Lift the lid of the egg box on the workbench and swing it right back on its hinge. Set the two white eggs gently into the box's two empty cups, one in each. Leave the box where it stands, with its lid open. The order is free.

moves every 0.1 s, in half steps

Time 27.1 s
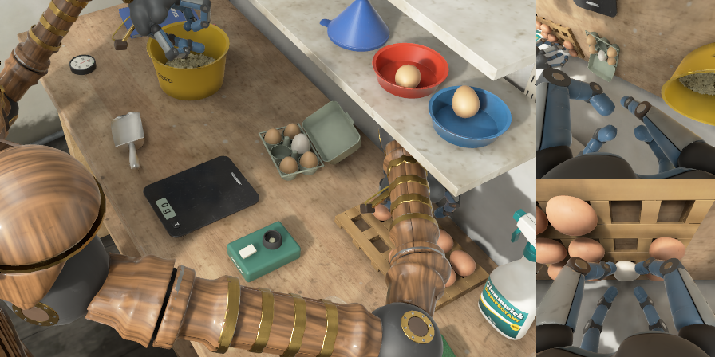C547 R586764476528595516522477595052t500464679i536500679m500536679r464500678e548696361 L466725565571570494430571505015t500500679i535500632m500466632r466500632e350748537

R506520501485500527500
R506516501486500524500
R499498498500500500500
hold
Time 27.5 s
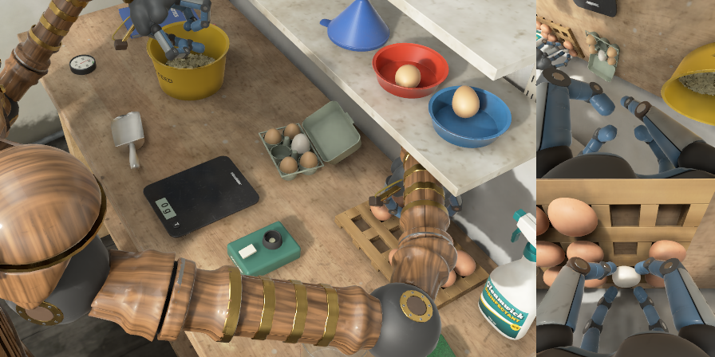C547 R586767476518598510524486596052t500464679i536500679m500536679r464500678e548695367 L466725565571570494430571505015t500500679i535500632m500466632r466500632e349748537

hold
hold
hold
hold
Re497512505
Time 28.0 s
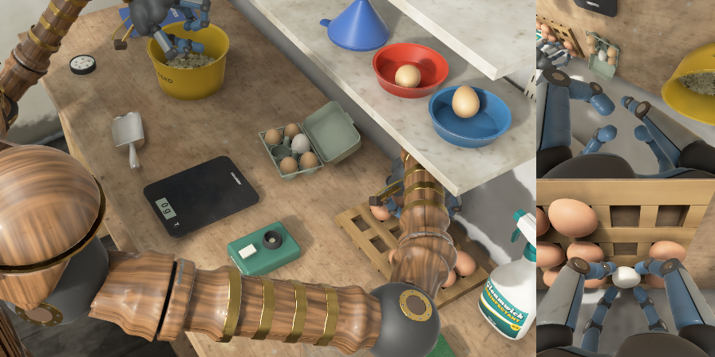C547 R586767476517598510524486596052t500464679i536500679m500536679r464500678e548695367 L466725565571570494430571505015t500500679i535500632m500466632r466500632e349748537

Ri501499500e490530506
Re486542507
Re486540509
hold
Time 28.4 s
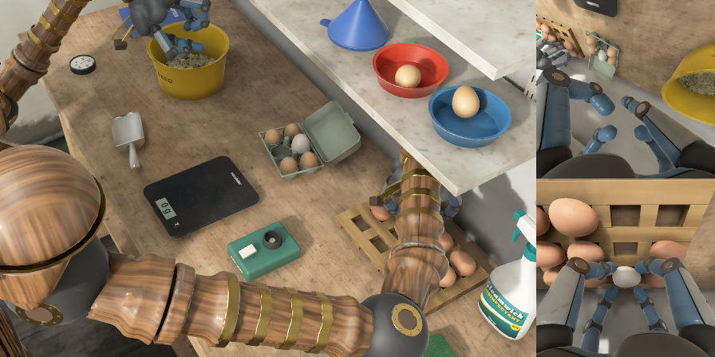C547 R586767476517598511524485596052t500464679i537499679m500536679r464500678e545703368 L466725565571570494430571505015t500500679i535500632m500466632r466500632e349748537

Ri500501500
hold
hold
R500500498498496500500
R500502498494492499500
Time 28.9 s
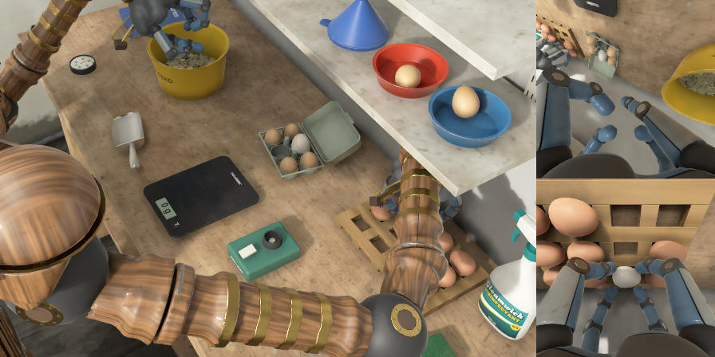C547 R586767476518598510523486596052t500464679i537500679m500536679r464500678e545703368 L466725565571570494430571505015t500500679i535500632m500466632r466500632e350748537

R500504498490486498500
R500506500488480497500
R500506500488484497500
R500504498492490498500i500499500
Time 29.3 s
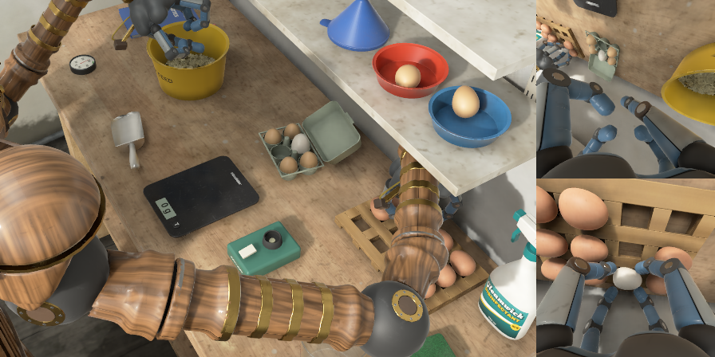C547 R586768476518598504511494599052t500464679i536500679m500536679r464500678e546700372 L466725565571570494430571505015t500500679i535500632m500466632r466500632e349748537

R500502498496494499500
hold
hold
hold
Rt500506500i495501500m500495500r505500500
